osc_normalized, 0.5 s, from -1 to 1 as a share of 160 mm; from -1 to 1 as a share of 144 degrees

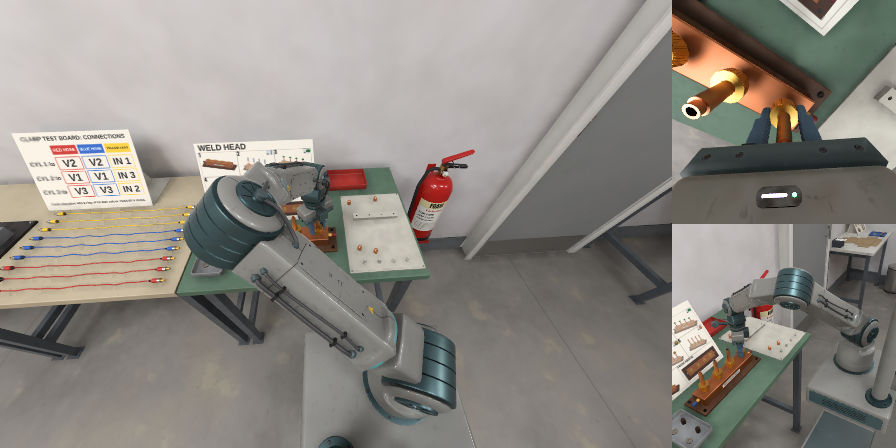R 500 191 72, 0 0 -100, 62 -78 0, 35. Base. Head -2 50. Camera 0 147 678, 65 -3 -76, -4 -100 0

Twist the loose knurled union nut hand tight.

[-0.001, -0.005, 0.000, -0.001, -0.002, -0.166, 0.99, 0.000, 0.000, 0.000, 0.000, 0.000]
